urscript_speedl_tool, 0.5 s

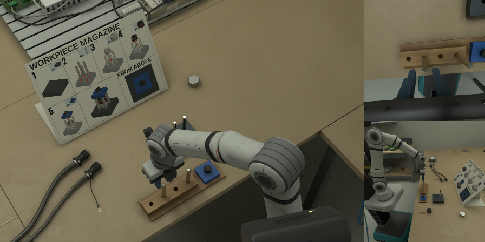R -19 1569 823, 0 100 0, 83 0 56, 30. Camera 1702, 2 84 55, 100 -2 0

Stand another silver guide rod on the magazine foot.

speedl(in_tool([0.002, 0.000, 0.066, 0.00, 0.00, 0.00]), a=5)
rq_move(186)
